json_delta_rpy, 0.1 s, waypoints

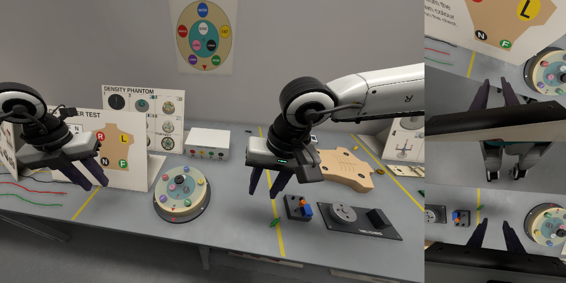R 355 -136 157, 1 1 -100, 21 98 1, 44. L 390 348 138, 0 0 -100, 32 -95 0, 33. Base. Head 0 41. Camera 154 0 512, 75 0 -66, 0 -100 0

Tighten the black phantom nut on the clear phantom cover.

{"right": {"position": {"x": -15.9, "y": -52.9, "z": 4.0}, "rotation": {"roll": -0.5, "pitch": 0.8, "yaw": 2.4}}, "left": {"position": {"x": 0.1, "y": -0.2, "z": -0.1}, "rotation": {"roll": 0.1, "pitch": 0.0, "yaw": 0.0}}, "head": {"pan": -0.1, "tilt": 0.1}}
